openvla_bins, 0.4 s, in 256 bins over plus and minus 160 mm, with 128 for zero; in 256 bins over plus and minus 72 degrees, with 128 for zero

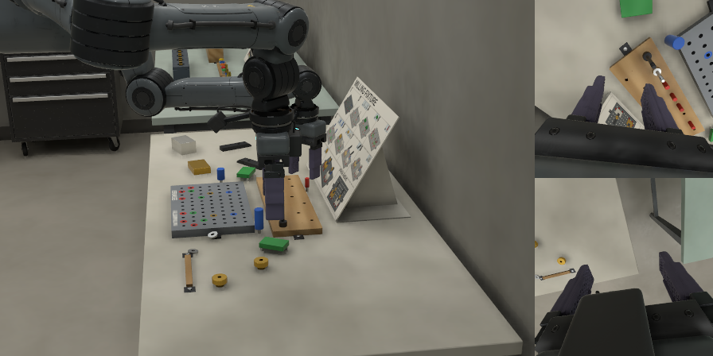R 9 36 1275, 2 93 36, 4 35 -93, 94. L 85 -18 1813, 2 94 35, -76 -21 62, 52. Base. Camera 793, -2 -93 -35

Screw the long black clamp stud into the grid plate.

128 128 128 128 128 128 255 93 151 149 127 102 118 104 128 128 128
